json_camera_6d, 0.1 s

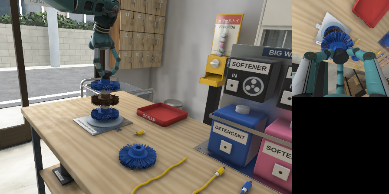R -161 -100 782, 10 99 14, 71 2 -70, 39, tips 0 -26 152, 24 14 152, -25 15 152. Base. Camera 366, 7 -95 -30
{"arm": {"position": [-0.161, -0.100, 0.782], "rotation": [0.694, -0.169, 0.699, 0.712, 0.021, -0.702], "gripper": 0.039, "thumb": [0.000, -0.026, 0.152], "index": [0.024, 0.014, 0.152], "middle": [-0.025, 0.015, 0.152]}, "base": [0.000, 0.000, 0.000]}

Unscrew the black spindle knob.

{"arm": {"position": [-0.159, -0.100, 0.782], "rotation": [0.264, -0.273, 0.925, 0.951, -0.089, -0.297], "gripper": 0.024, "thumb": [0.000, -0.007, 0.143], "index": [-0.001, 0.000, 0.138], "middle": [0.001, -0.001, 0.138]}, "base": [0.000, 0.000, 0.000]}
